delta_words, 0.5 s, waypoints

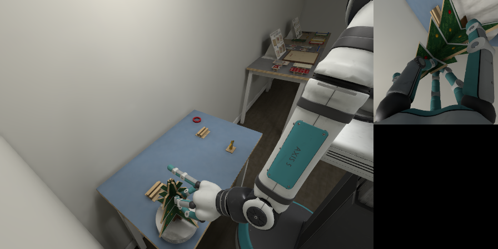R -42 510 294, -75 53 41, -48 -1 -87, 2, tips 0 -8 145, 89 -29 145, 6 8 148, -5 7 146, -95 -31 143. Camera 702, -3 61 79, 100 5 0

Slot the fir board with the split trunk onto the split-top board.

R down 2 tipleft 1 open 5t500498500i502500499m501502500r499502500l499500500
